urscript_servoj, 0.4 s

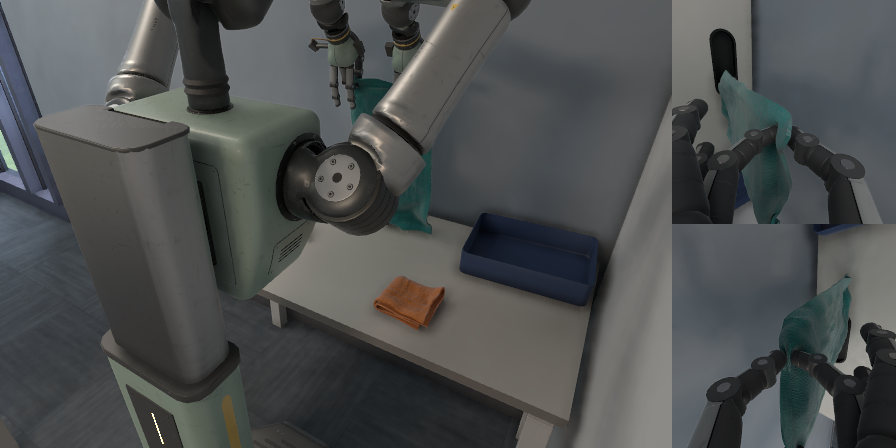R joints 138 21 -113 95 -71 10 -17, 645 -96 442, 58 1 -81, -81 0 -58, 2, tips 0 -7 146, 23 78 145, 0 13 147, -23 77 145. L joints 138 18 -113 94 -70 11 -15, 645 76 441, 58 0 -81, 81 -1 58, 1, tips 0 8 145, 23 -77 145, 0 -10 148, -23 -78 145. Torso joints 678. Base. Camera -407 -509 726, 72 45 -52, 52 -85 -1
servoj([2.4169, 0.3718, -1.9653, 1.6614, -1.2318, 0.1811, -0.2908]) # right
rq_move(252) # right
set_thumb([0.000, -0.007, 0.146]) # right
set_index([0.023, 0.078, 0.145]) # right
set_middle([0.000, 0.013, 0.147]) # right
set_ring([-0.023, 0.077, 0.145]) # right
servoj([2.4157, 0.3183, -1.9654, 1.6395, -1.2299, 0.1883, -0.2650]) # left
rq_move(254) # left
set_thumb([0.000, 0.008, 0.145]) # left
set_index([0.023, -0.077, 0.145]) # left
set_middle([0.000, -0.010, 0.148]) # left
set_ring([-0.023, -0.078, 0.145]) # left
set_torso([0.678])
set_base([0.000, 0.000, 0.0000])

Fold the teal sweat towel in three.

servoj([2.4712, 0.4202, -1.9750, 1.9556, -1.2169, 0.2408, -0.0618]) # right
rq_move(255) # right
set_thumb([0.000, 0.009, 0.137]) # right
set_middle([0.000, -0.013, 0.134]) # right
set_ring([-0.023, 0.078, 0.145]) # right
servoj([2.4776, 0.3929, -1.9683, 1.9455, -1.2155, 0.2487, -0.0510]) # left
rq_move(255) # left
set_thumb([0.000, -0.008, 0.137]) # left
set_middle([0.000, 0.017, 0.133]) # left
set_base([0.000, 0.000, 0.0002])
